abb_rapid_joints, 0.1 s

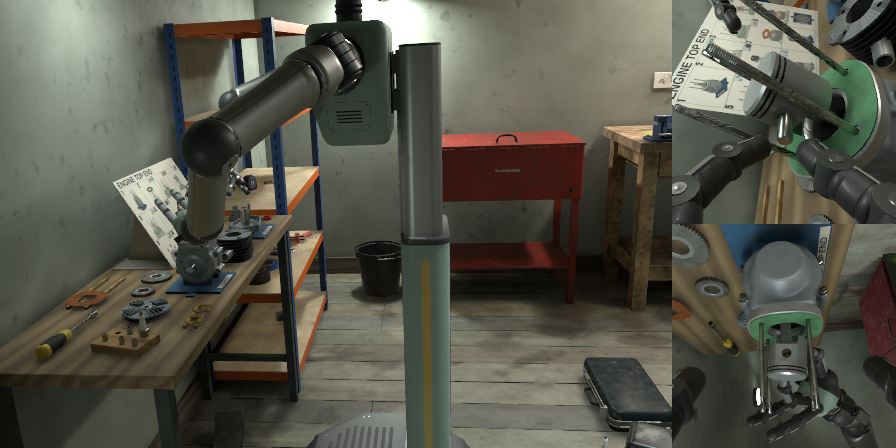R joints 86 60 -106 109 -38 22 -37, 488 -129 228, 0 71 -70, -100 0 0, 100, tips 0 -60 145, 23 102 129, 0 58 147, -23 103 129. L joints 59 58 -113 110 22 9 85, 483 61 176, 44 -87 -25, -55 -3 -84, 15, tips 0 17 145, 23 -95 135, 0 -16 147, -23 -98 132. Torso joints 830. Base. Camera -113 1534 596, 14 -95 -27, -99 -13 -5
T_ROB_R: MoveAbsJ [86.0,60.0,-105.5,109.2,-37.7,21.7,-37.0], vmax, fine, tool0;
T_ROB_R: g_MoveTo 100.0;
T_ROB_R: Set_thumb [0.0,-59.8,145.3];
T_ROB_R: Set_index [23.0,102.5,129.3];
T_ROB_R: Set_middle [0.0,57.8,146.9];
T_ROB_R: Set_ring [-23.0,102.9,128.7];
T_ROB_L: MoveAbsJ [58.6,57.9,-113.3,110.2,21.6,9.1,84.6], vmax, fine, tool0;
T_ROB_L: g_MoveTo 15.4;
T_ROB_L: Set_thumb [0.0,17.3,144.9];
T_ROB_L: Set_index [23.0,-94.8,135.3];
T_ROB_L: Set_middle [0.0,-15.8,147.0];
T_ROB_L: Set_ring [-23.0,-98.5,132.5];
Set_torso [830.4];
Set_base [0.0,0.0,0.0];

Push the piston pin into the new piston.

T_ROB_R: g_MoveTo 100.1;
T_ROB_R: Set_thumb [0.0,-59.4,145.4];
T_ROB_R: Set_index [23.0,102.3,129.2];
T_ROB_R: Set_middle [0.0,58.3,146.9];
T_ROB_R: Set_ring [-23.0,102.5,128.2];
T_ROB_L: MoveAbsJ [58.6,59.0,-113.2,110.1,21.4,10.4,84.7], vmax, fine, tool0;
T_ROB_L: g_MoveTo 16.1;
T_ROB_L: Set_thumb [0.0,17.4,144.9];
T_ROB_L: Set_index [23.0,-101.6,129.6];
T_ROB_L: Set_middle [0.0,-15.9,147.0];
T_ROB_L: Set_ring [-23.0,-102.5,129.5];
Set_base [0.1,0.1,0.0];
